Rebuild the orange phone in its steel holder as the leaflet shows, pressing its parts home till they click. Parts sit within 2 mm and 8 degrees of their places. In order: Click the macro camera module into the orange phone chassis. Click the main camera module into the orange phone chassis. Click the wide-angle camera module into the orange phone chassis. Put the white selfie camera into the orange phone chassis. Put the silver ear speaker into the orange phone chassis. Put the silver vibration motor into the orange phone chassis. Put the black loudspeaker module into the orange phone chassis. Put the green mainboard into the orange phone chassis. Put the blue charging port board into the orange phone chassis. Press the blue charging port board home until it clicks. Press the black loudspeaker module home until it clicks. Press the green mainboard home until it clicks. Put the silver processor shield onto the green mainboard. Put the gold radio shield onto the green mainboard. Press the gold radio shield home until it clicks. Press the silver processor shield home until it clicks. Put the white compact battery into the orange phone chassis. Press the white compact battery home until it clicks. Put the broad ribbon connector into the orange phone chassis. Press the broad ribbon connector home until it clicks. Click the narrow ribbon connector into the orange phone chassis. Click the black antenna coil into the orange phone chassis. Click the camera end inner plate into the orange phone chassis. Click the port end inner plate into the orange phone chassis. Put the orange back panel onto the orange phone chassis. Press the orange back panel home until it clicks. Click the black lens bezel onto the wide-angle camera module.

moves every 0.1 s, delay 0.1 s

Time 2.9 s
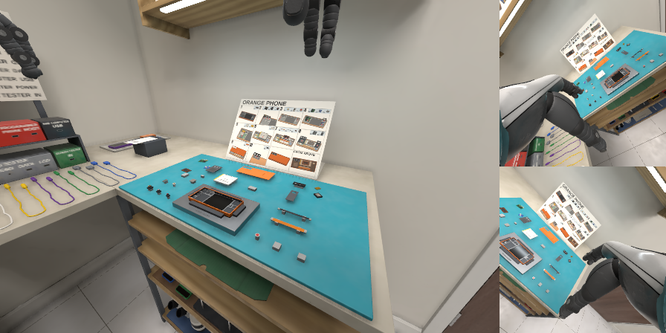C524 R514486298500600500544500590096t515488623i521606624m504606625e544485238 L418491305500600500456500410096t515512623i521394624m504394625e383498246 E525524

hold
R500498499 L500498499
R499493498e498494497 L499494498e497497503
R498487498e497487494 L499488498e494492504
R498481498501500500500e495481493 L498482498501500500500e494485503
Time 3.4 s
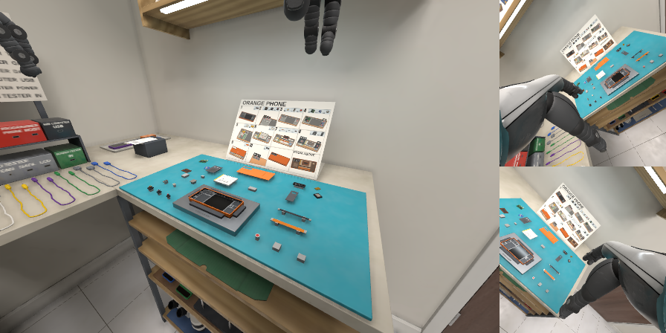C524 R514486298500600500543500590096t515488623i521606624m504606625e544485238 L418491306500600500456500410096t515512623i521394624m504394625e383499248 E525524

R499477498e491480492 L499478498e496480502
R500474499e483480490 L500474499e499476501
R500474500e481481491 L500474500e500475500
R499477500e485481492 L500477500e498477499
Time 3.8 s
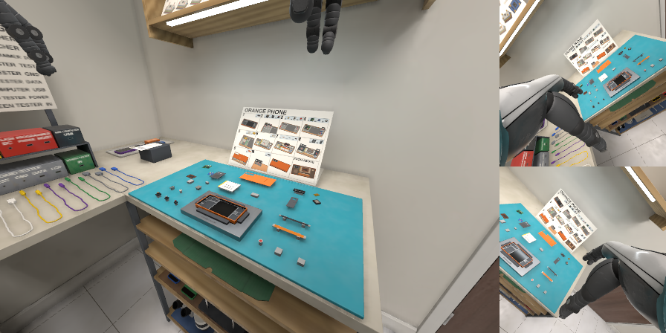C524 R516484302500600501543499590096t515488623i521606624m504606625e540485239 L420490310500600501456501410096t515512623i521394624m504394625e385498253 E525524

R500479500e489481493 L500479500e496478498
R500479500e487482494 L500479500e497478498
R500478500e480484493 L500478500e498477498
R500479501e479485494 L500480500e497478497
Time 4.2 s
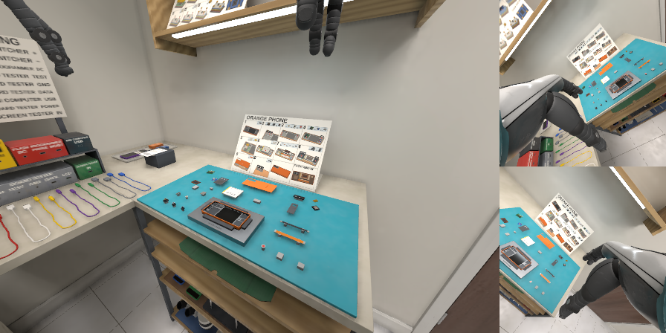C524 R518484306500600501543500590096t515488623i521606624m504606625e538488241 L422490314500600501456501410096t515512623i521394624m504394625e386499256 E525524

R500479501e481484494 L500480500e497478497
R499476499501500499500e488480493 L500477500e498476498
R498473495e493477491 L500477501e499475498
R495470491501500499500e494475489 L501477501e499475498
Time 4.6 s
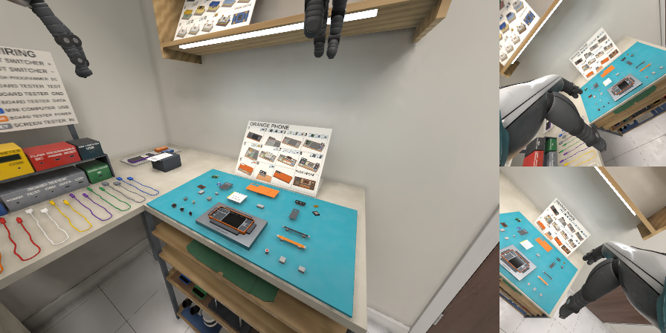C524 R521485310500600502544498590096t515488623i521606624m504606625e533490243 L425490319500600501455501410096t515512623i521394624m504394625e388499261 E526524

R493468488502500498500e493474488 L501477501e499475498
R491466487502500498500e493474486 L500477501e499475498
R490467487502500498500e492474487 L500478501e499476499
R501506503499500500500 L500504501
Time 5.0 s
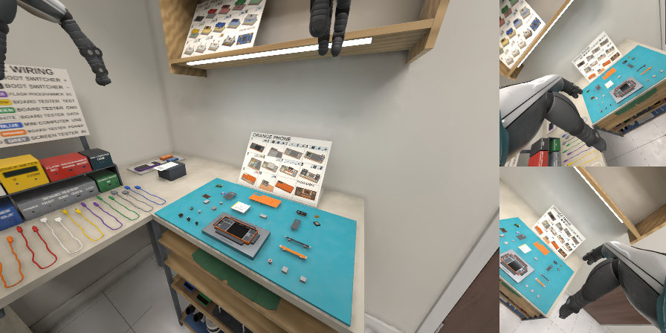C523 R522483310501600505545495589096t515488623i521606624m504606625e533489242 L428492324500600501455501411096t515512623i521394624m504394625e389497265 E526523

Re500503501
hold
hold
R500499499
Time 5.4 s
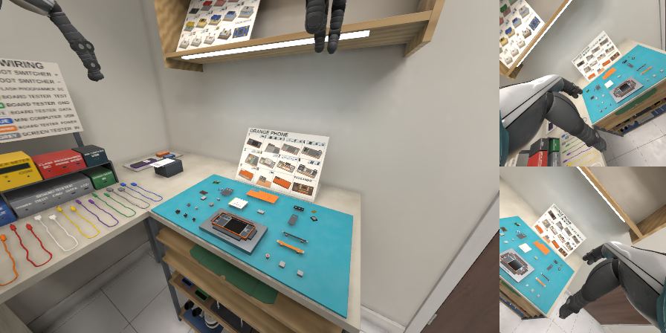C524 R521483310501600504543496590096t515488623i521606624m504606625e532489243 L426491322500600501456501410096t515512623i521394624m504394625e388497263 E525524

hold
hold
Re508498500
Re507498500
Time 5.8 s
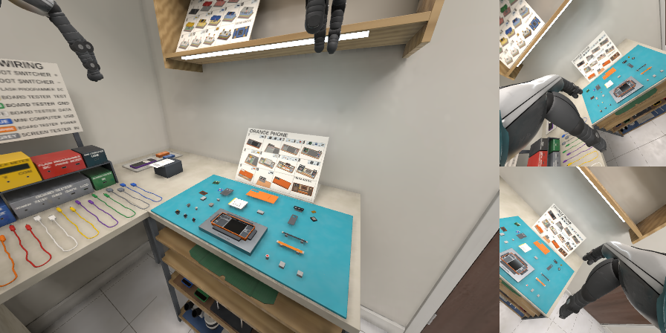C524 R521483310501600504543496590096t515488623i521606624m504606625e532489242 L426491322500600501456501410096t515512623i521394624m504394625e388497263 E525524

Re502500500
L500499500
hold
hold
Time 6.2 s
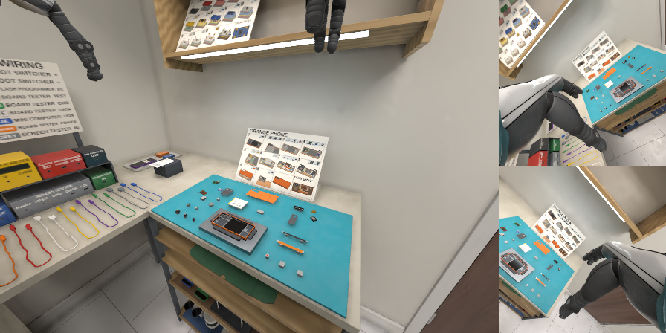C524 R521483310501600504543496590096t515488623i521606624m504606625e534488243 L426491322500600501456501410096t515512623i521394624m504394625e388497263 E525524

R500499500
Re500499499 L500499500
hold
R501499499
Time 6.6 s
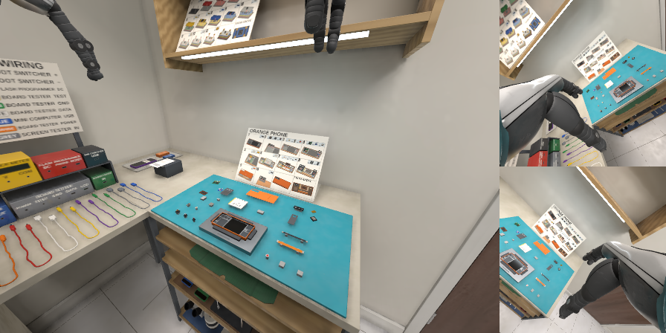C524 R521483310501600504543496590096t515488623i521606624m504606625e533489243 L426491322500600501456501410096t515512623i521394624m504394625e388497263 E525524

R500499500
L500499500
hold
Re504498500
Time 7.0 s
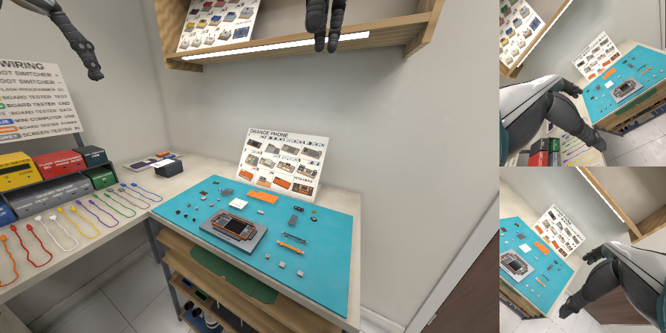C524 R521483310501600504543496590096t515488623i521606624m504606625e533489242 L426491322500600501456501410096t515512623i521394624m504394625e389497263 E525524

R500499500500500500500
L500499500
hold
hold
hold
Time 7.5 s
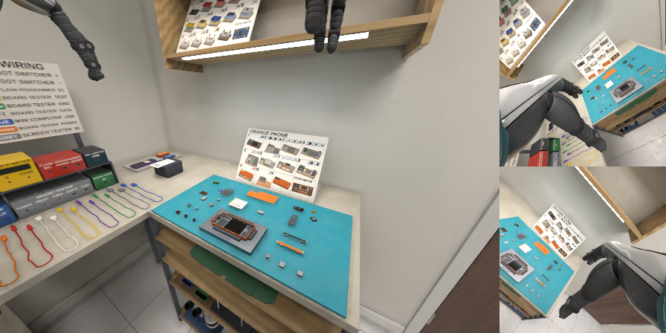C524 R521483311501600504543496590096t515488623i521606624m504606625e534488243 L426491323500600501456501410096t515512623i521394624m504394625e388497263 E525524

R500499499
hold
L500499500
hold
hold
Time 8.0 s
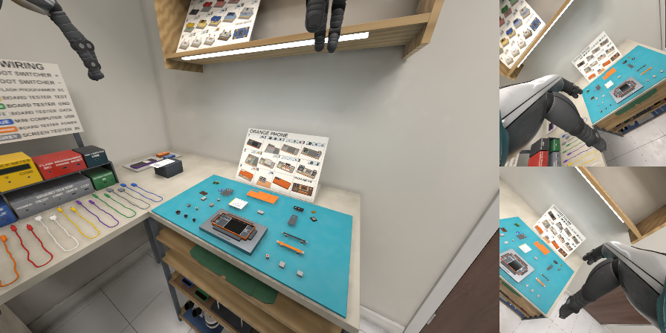C524 R521483310501600504543496590096t515488623i521606624m504606625e533488242 L426491323500600501456501410096t515512623i521394624m504394625e389497263 E525524

R500499500
Re501499499
hold
hold
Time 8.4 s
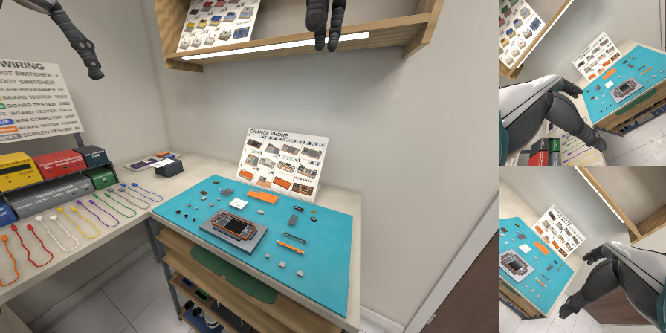C524 R521483310501600504543496590096t515488623i521606624m504606625e533488242 L427491323500600501456501410096t515512623i521394624m504394625e389497263 E525524

hold
hold
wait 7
B501502500
B505509499
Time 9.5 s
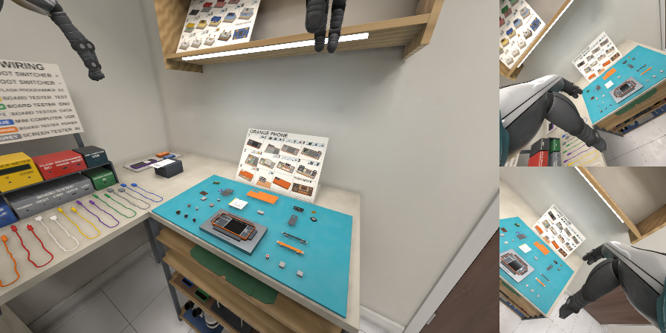C524 R521483311501600504543496590096t515488623i521606624m504606625e533488242 L426491323500600501456501410096t515512623i521394624m504394625e388497263 E525524

B511517497
B516526495
B520533494
B525540493
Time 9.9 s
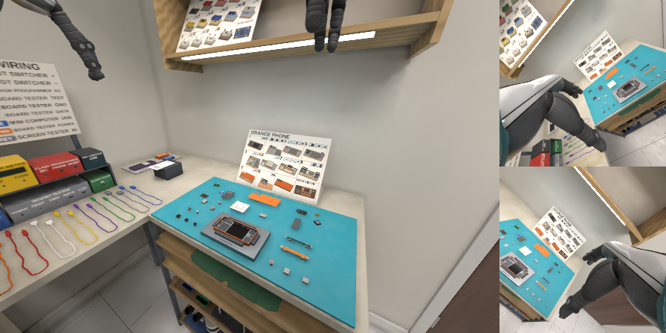C524 R521483311501600504543496590096t515488623i521606624m504606625e532488244 L426491323500600501456501410096t515512623i521394624m504394625e387497265 E525524

B528546492
B531551491
B533554491
B535556491
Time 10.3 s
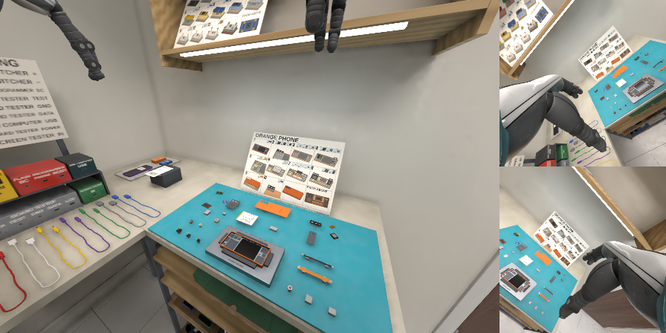C524 R521483311501600504543496590096t515488623i521606624m504606625e532488245 L426491323500600501456501410096t515512623i521394624m504394625e387497266 E525524

B535557490
B535556490
B534555491
B533552491
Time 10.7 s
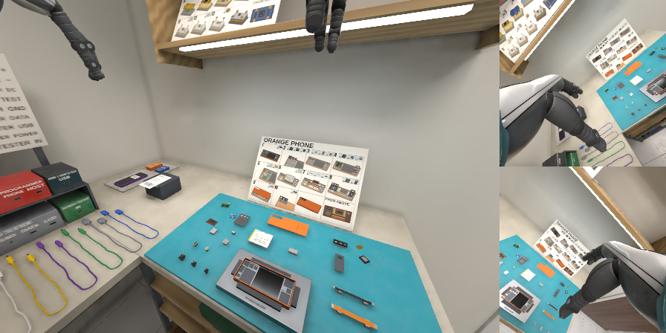C524 R521483311501600504543496590096t515488623i521606624m504606625e534488242 L426491323500600501456501410096t515512623i521394624m504394625e389497263 E525524

B530548491
B526543492
B522537494
B518529495
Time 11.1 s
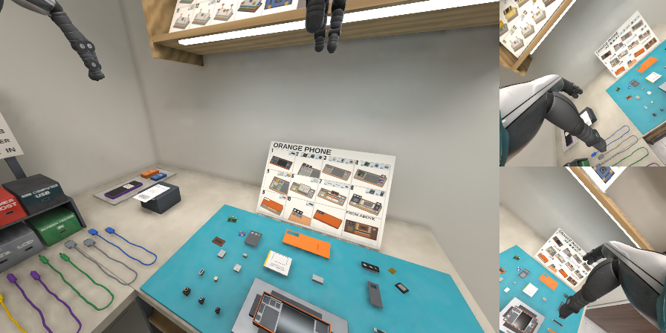C524 R521483311501600504543496590096t515488623i521606624m504606625e532488244 L426491323500600501456501410096t515512623i521394624m504394625e388497265 E525524

B514521496
B508513498
B503506499
hold
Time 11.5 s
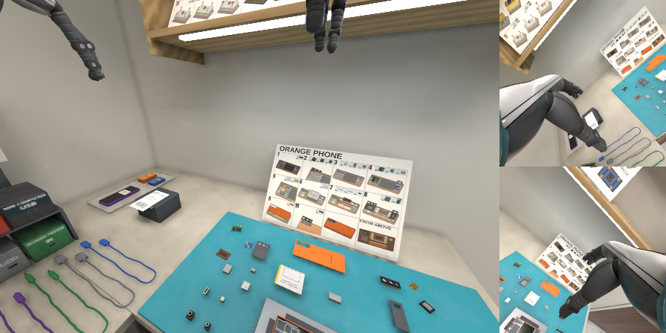C524 R521483311501600504543496590096t515488623i521606624m504606625e533488242 L426491323500600501456501410096t515512623i521394624m504394625e388497263 E525524

hold
hold
hold
hold
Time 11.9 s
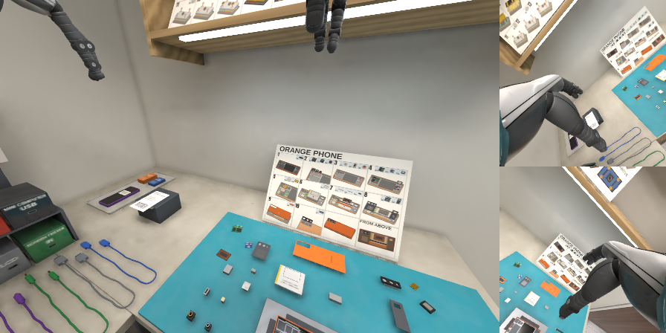C524 R521483311501600504543496590096t515488623i521606624m504606625e533488242 L426491323500600501456501410096t515512623i521394624m504394625e388497263 E525524

hold
hold
hold
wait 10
R499501501500499501500
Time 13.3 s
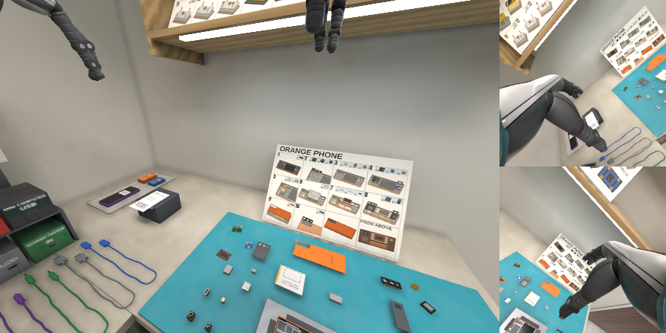C524 R521483311501600504543496590096t515488623i521606624m504606625e533488242 L426491323500600501456501410096t515512623i521394624m504394625e388497263 E525524

R497503504499498502500
R494507507499496505500e504502504
R489511510498494507500e511502507
R486514512497491510500e515503509
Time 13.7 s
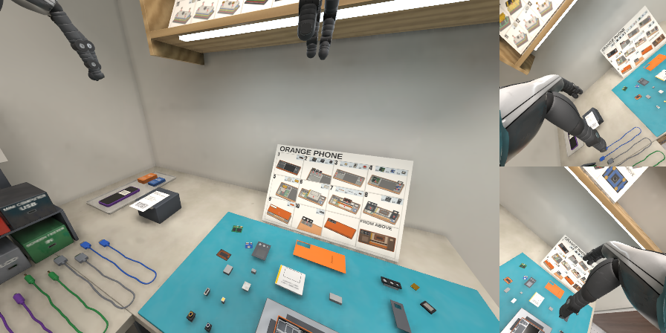C524 R519485313496600503539499592096t515488623i521606624m504606625e534489243 L426491323500600501456501410096t515512623i521394624m504394625e389497263 E525524

R481516514497489514500e516505511
R477519514495488518500e519507513
R473519512494487522500e522509515
R469518509493487526500e526512517
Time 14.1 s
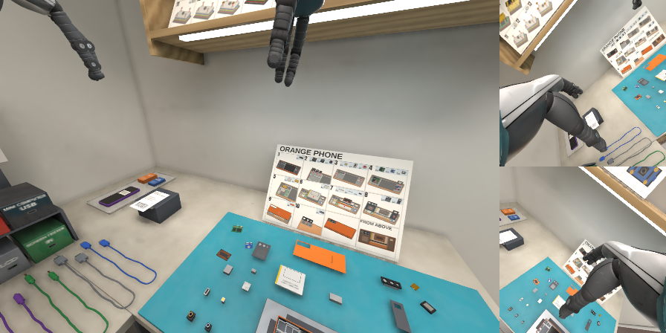C524 R508493318471595493520513597096t515488623i521606624m504606625e543492249 L426491323500600501456501410096t515512623i521394624m504394625e388497263 E525524

R467516504491487530500e529515519
R467511499488487533500e531518519
R469504494485487537500e532522519
R473496489482488541500e536527519
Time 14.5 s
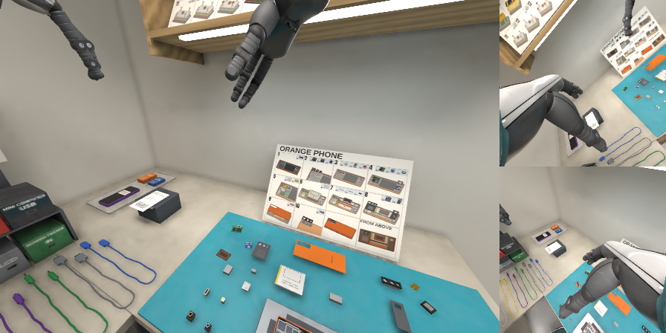C524 R494497318439575474495529595096t515488623i521606624m504606625e552497255 L426491323500600501456501410096t515512623i521394624m504394625e389497263 E525524

R480488485478490544500e539532519
R492479484473491545500e538537517
R505471485469492546500e537543516
R520466489464492547500e538546512
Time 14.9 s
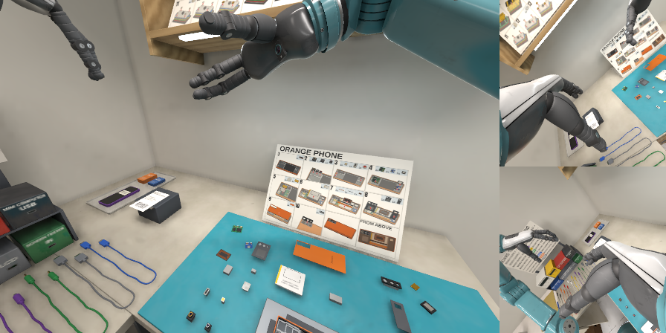C524 R486489311416514448458544579096t515488623i521606624m504606625e567510262 L426491323500600501456501410096t515512623i521394624m504394625e388497263 E525524

R536466495460492546500e537551508
R551470503456491545500e536555503
R565477511453490545500e535558498
R582482519453491545500e535560490
